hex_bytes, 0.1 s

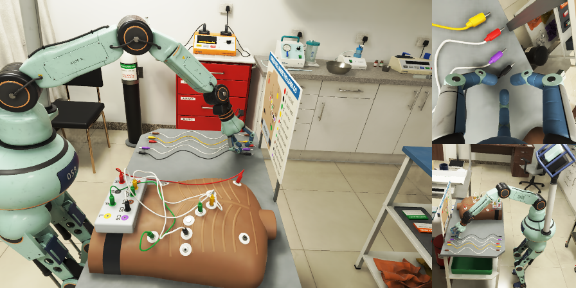R 149 598 1004, 49 87 -3, 40 -26 -88, 25, tips 0 -21 133, 17 10 133, -17 11 132. Base. Camera 631, 3 50 86, 100 -6 0

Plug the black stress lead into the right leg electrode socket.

804802803800800800D32800800800800800800800800800800800800
